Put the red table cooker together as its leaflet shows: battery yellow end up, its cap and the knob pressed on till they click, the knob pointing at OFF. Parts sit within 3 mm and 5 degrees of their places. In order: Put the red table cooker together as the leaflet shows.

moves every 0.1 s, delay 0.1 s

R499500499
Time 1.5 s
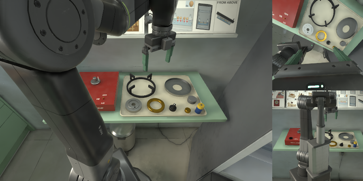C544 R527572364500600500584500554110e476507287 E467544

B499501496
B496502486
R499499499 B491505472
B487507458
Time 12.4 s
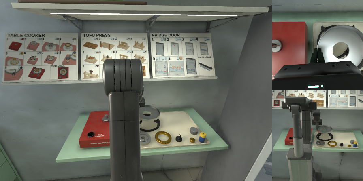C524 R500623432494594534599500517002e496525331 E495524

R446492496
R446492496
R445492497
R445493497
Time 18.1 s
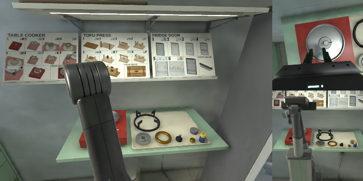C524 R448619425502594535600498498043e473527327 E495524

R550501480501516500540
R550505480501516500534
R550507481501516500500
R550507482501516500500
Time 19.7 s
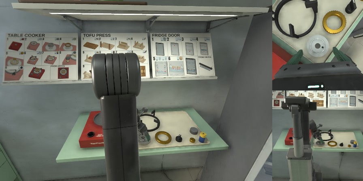C524 R513640398528592527571500429106e493520318 E495524

hold
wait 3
R499500499
hold
hold
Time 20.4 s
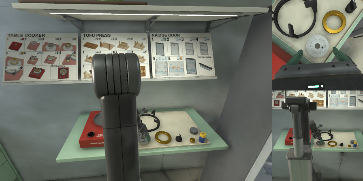C524 R513640398528592527571500429106e493520318 E495524

hold
R502507502
R504514504
R505519505
R506518505
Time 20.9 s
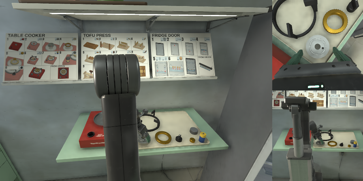C524 R514643399528592527571500429106e493521322 E495524

R505514504
R503509502
R501504501
hold
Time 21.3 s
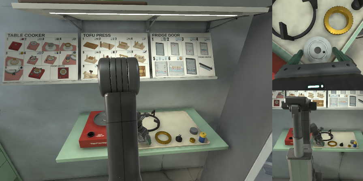C524 R516650401528592527571500429106e494524328 E495524

hold
R500499499501500500460
R500499499501500500460
R500500499500500500460
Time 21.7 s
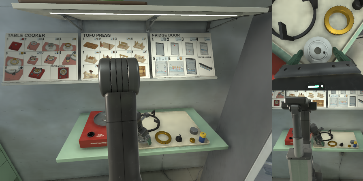C524 R516650401528592528571500429106e494524329 E495524

hold
R500499499500500500460
R500499499500500500490
R500499499500500500490
R500499500500500500490
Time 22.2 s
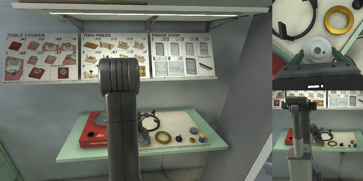C524 R516650401528592528571500429096e494524329 E495524

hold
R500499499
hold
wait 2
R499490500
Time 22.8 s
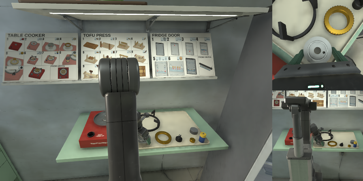C524 R516650401528592528571500429096e494524329 E495524

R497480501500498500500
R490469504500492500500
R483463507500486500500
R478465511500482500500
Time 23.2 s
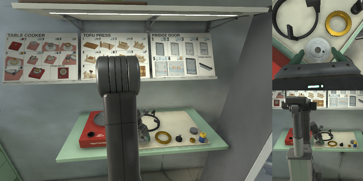C524 R514643402526592529574500433096e494522323 E495524

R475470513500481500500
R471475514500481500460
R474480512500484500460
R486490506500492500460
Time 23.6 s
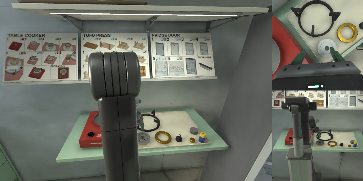C524 R503629408517592535590500456086e493519315 E495524

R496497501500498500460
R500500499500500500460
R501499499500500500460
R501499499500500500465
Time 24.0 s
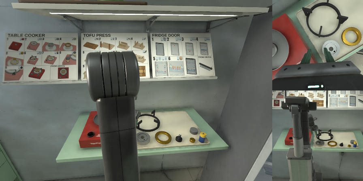C524 R500627409515592536593499462035e492519314 E495524

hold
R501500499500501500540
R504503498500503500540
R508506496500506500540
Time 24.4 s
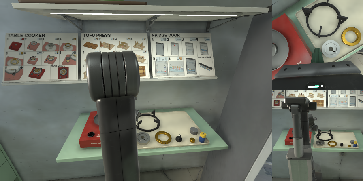C524 R500627409515592536592499462000e492519314 E495524

R513510494501510500540
R517514492501512500540
R520517490500513500540
R521517489500513500540
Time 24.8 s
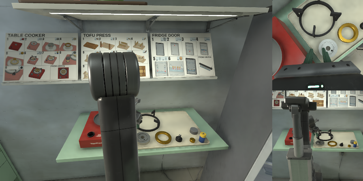C524 R505631407520592534587500450040e493519316 E495524

R520516490500511500540
R517514490500508500527
R512510492500505500500
R508506495
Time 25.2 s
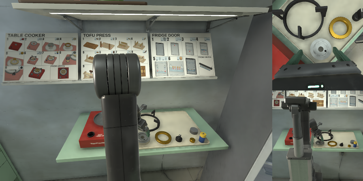C524 R513638403525592530578500437106e494521320 E495524

R503503497
hold
R500499499
hold
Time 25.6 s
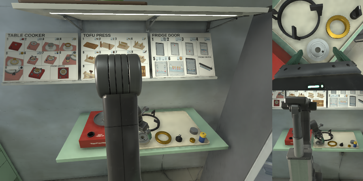C524 R515640402525592530577500436106e494521320 E495524

R500501500
R500507500
R500514499
R500518499
R500518500
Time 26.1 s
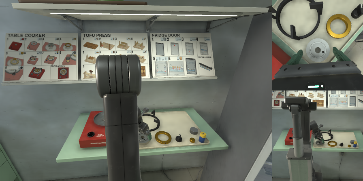C524 R515643402525592530577500436106e494522323 E495524

R500514500
R500509499
R500504499
hold
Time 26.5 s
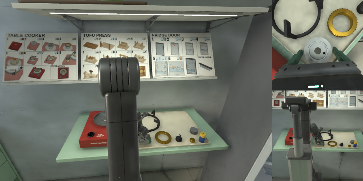C524 R515650402525592530576500436106e494524328 E495524

hold
R500499499500500501460
R500499499500500501460
R500499499500500500460
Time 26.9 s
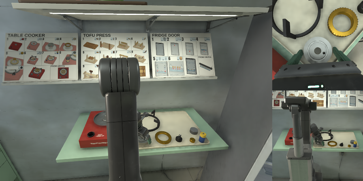C524 R515650402525592530576500436106e494524328 E495524

hold
hold
R500499500501500500490
R500499499501500500490
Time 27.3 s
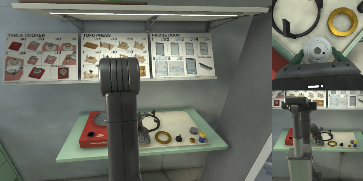C524 R515650402525592530576500436096e494524328 E495524

R500500499500500500490
hold
hold
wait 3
R499491500500499500500
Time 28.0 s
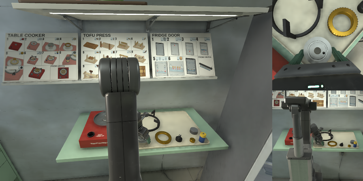C524 R515650402525592530576500436096e494524328 E495524

R498480501500498500500
R492469504501492500500
R485462507501487500500
R479462509500483500500
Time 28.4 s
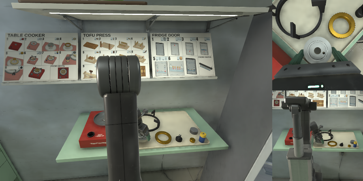C524 R514643403523592531580500440096e494522322 E495524

R475467510500482500500
R471473511500481500500
R468478512500481500500
R465481512500481500500
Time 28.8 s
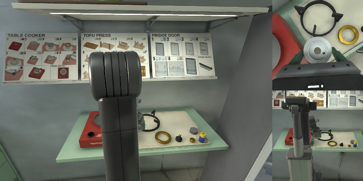C524 R503629407514592536593500463096e493519314 E495524

R463483512500481500500
R462484512501481500500
R463485512501482500500
R463484512500482501500
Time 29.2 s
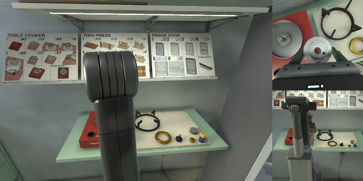C524 R488622413504592539600500491096e491519312 E495524

R463485512500481501500
R465487514500481500500
R466491516500481500500
R467497518500482500500
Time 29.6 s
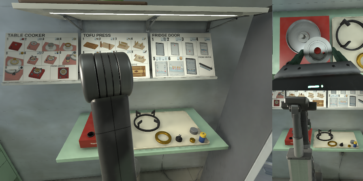C524 R472616419493592538598500518096e488520315 E495524

R469501520501483501500
R473505520501485501500
R479508519500488500500
R486508514500493500500
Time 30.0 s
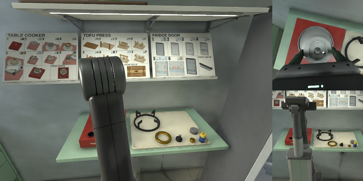C524 R458617428483592535590500543096e483524324 E495524

R492506509
R497502504
hold
hold
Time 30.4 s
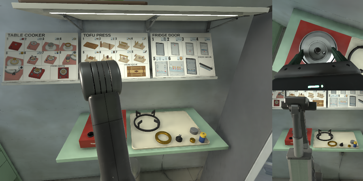C524 R454620432481592534588500548096e481527330 E495524

hold
hold
hold
R501498498
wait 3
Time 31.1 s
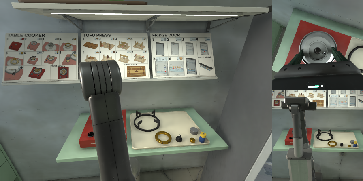C524 R454620432481592534588500548096e481526330 E495524

R501499499
R500501499
R500502498
R500503498
R500504499
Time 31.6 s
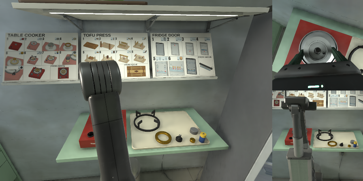C524 R454621432481592534588500548096e481527330 E495524

R500504499
R501504499
R501504499
R501504499500499500500
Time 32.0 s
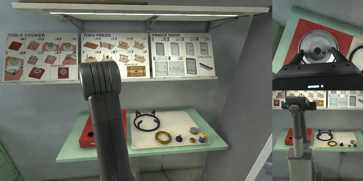C524 R454623432481592534588500548096e480527331 E495524

R501504499
R501504499
R500504499
R500504499
